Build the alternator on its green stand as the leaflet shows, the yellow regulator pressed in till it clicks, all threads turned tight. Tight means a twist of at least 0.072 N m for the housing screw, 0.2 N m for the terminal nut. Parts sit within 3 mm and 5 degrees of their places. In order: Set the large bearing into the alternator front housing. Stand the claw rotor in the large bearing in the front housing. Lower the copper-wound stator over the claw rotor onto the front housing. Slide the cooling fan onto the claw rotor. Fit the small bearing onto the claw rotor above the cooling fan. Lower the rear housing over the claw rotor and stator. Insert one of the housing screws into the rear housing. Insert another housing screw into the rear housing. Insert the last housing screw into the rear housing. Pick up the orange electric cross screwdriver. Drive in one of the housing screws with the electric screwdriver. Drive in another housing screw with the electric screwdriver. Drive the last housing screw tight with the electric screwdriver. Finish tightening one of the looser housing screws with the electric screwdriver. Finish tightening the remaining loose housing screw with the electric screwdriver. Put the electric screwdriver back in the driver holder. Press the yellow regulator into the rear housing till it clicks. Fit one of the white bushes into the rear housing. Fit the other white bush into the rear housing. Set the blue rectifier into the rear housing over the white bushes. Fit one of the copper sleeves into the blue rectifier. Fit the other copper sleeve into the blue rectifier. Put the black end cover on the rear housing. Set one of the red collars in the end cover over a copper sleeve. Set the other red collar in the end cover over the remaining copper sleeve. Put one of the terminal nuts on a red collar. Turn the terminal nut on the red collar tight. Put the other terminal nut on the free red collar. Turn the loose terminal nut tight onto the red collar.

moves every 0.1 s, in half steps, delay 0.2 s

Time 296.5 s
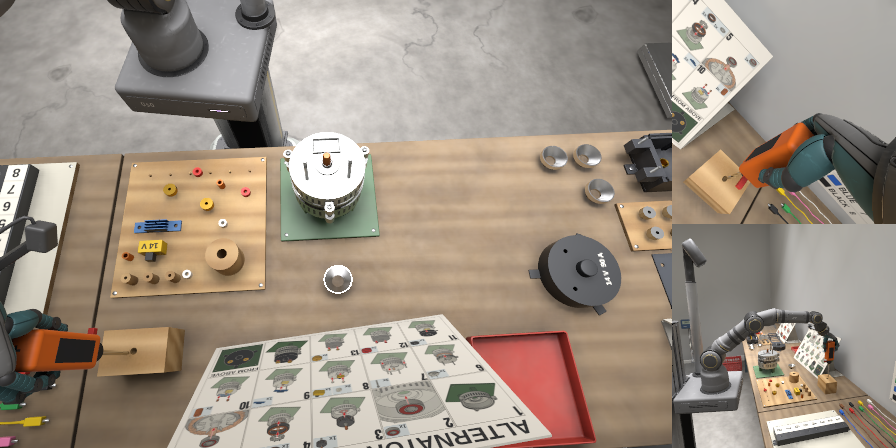C570 R418609248499600499509500400035t517514605i517562605m503562605e408565353

hold
hold
R502502502
R505506503
R505510503
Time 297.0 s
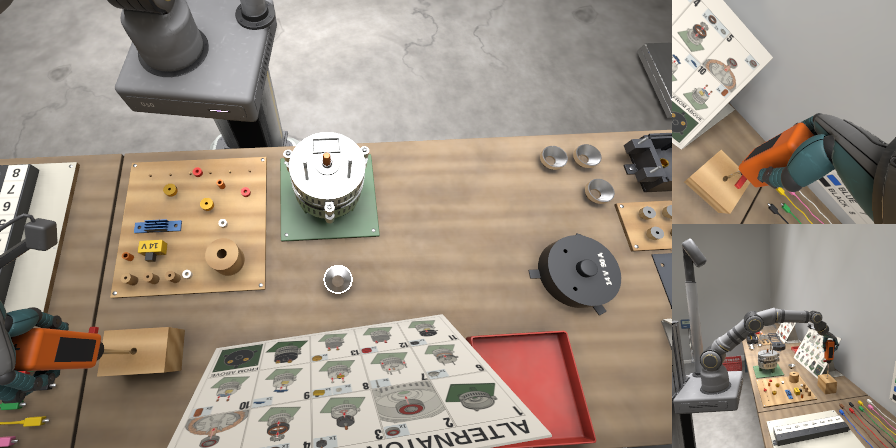C570 R418609249499600499509500400035t518514605i517562605m503562605e408564353

R500512502
R498514502
R498518500
R498528502
R500542500
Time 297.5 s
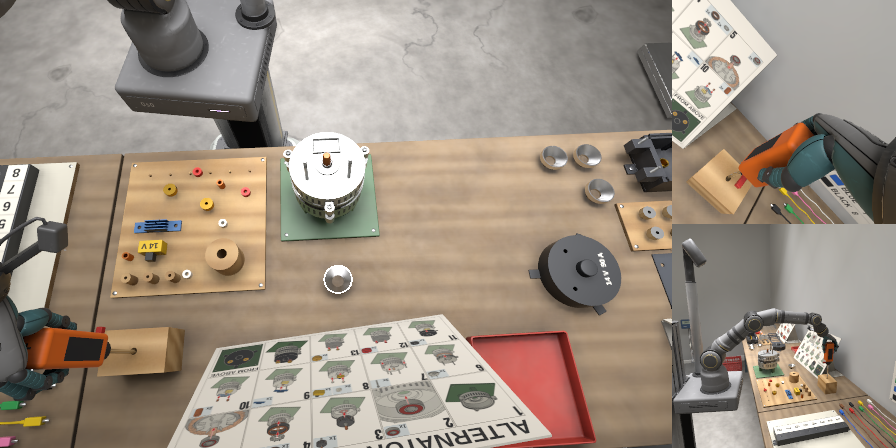C570 R418612249499600499509500400035t518514605i517562605m503562605e408564353

R498554502
R498560500
R498554502
R498542500
R498524502
